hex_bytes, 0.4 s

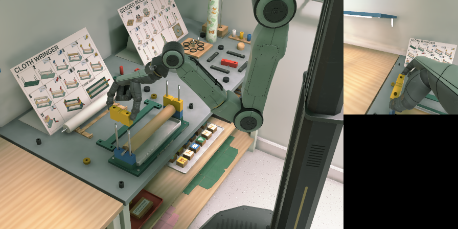R -172 870 1136, -28 86 -42, -83 0 56, 53, tips 19 5 149, 20 101 150, 8 54 76, -13 52 68. Base. Camera 1119, 0 62 79, 100 0 0

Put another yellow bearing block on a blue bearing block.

86579885C800800800AC4800800800800800800800800800800800800800800800
